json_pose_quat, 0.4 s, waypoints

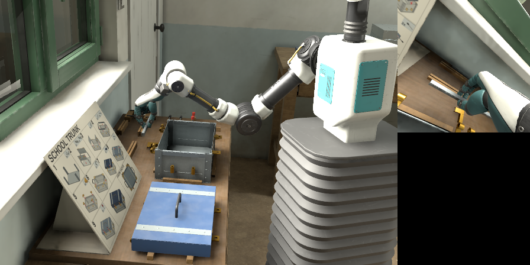R 576 -366 147, -2 -2 -100, 92 -38 -1, 4, tips 14 35 125, 24 53 126, 6 55 125, -9 38 59, -21 39 54. Base. Camera 826 1182 765, -26 -89 -38, -96 26 4
{"arm": {"position": [0.576, -0.366, 0.147], "rotation": [0.001, 0.831, 0.556, -0.012], "gripper": 0.004, "thumb": [0.014, 0.035, 0.125], "index": [0.024, 0.053, 0.126], "middle": [0.006, 0.055, 0.125], "ring": [-0.009, 0.038, 0.059], "little": [-0.021, 0.039, 0.054]}, "base": [0.000, 0.000, 0.000]}

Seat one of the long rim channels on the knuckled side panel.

{"arm": {"position": [0.545, -0.290, 0.161], "rotation": [0.001, 0.835, 0.550, -0.002], "gripper": 0.000, "thumb": [0.016, 0.051, 0.119], "index": [0.021, 0.045, 0.122], "middle": [0.006, 0.048, 0.122], "ring": [-0.010, 0.038, 0.059], "little": [-0.020, 0.040, 0.053]}}
